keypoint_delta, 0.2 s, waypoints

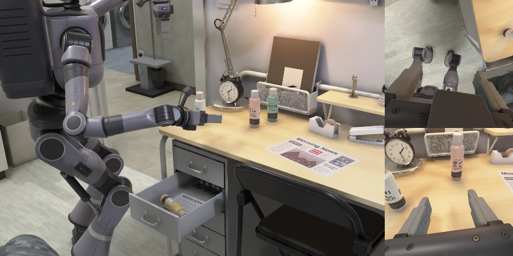R 43 592 1545, 74 30 60, 66 -15 -74, 65. L -133 358 1905, 0 100 0, 28 0 -96, 94. Camera 944, -1 38 93, 100 4 0

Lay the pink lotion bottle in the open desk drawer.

R520497527528477489510488474 L500500500
